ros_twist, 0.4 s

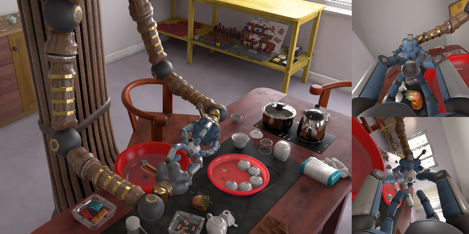R 537 -206 222, 1 100 0, 92 -1 38, 59, tips 0 -39 179, 39 0 179, 0 40 179, -39 0 179. L 537 -135 221, 0 -100 0, -92 0 38, 45, tips 0 32 179, 30 0 179, 0 -33 178, -33 0 179. Base. Camera 966 -1289 1108, -34 78 -52, 91 41 2

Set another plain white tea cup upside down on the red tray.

right_twist: {linear: {x: -0.002, y: 0.084, z: -0.003}, angular: {x: 0.00, y: 0.00, z: 0.00}}
right_gripper: {position: 0.064}
right_thumb: {thumb_x: 0.000, thumb_y: -0.007, thumb_z: 0.000}
right_index: {index_x: 0.005, index_y: 0.000, index_z: 0.000}
right_middle: {middle_x: 0.000, middle_y: 0.005, middle_z: 0.000}
right_ring: {ring_x: -0.005, ring_y: 0.000, ring_z: 0.000}
left_twist: {linear: {x: 0.001, y: 0.000, z: 0.001}, angular: {x: 0.00, y: 0.00, z: 0.00}}
left_gripper: {position: 0.030}
left_thumb: {thumb_x: 0.000, thumb_y: 0.000, thumb_z: 0.000}
left_index: {index_x: 0.000, index_y: 0.000, index_z: 0.000}
left_middle: {middle_x: 0.000, middle_y: 0.000, middle_z: 0.000}
left_ring: {ring_x: 0.000, ring_y: 0.000, ring_z: 0.000}
cmd_vel: {linear: {x: 0.000, y: 0.000}, angular: {z: 0.000}}
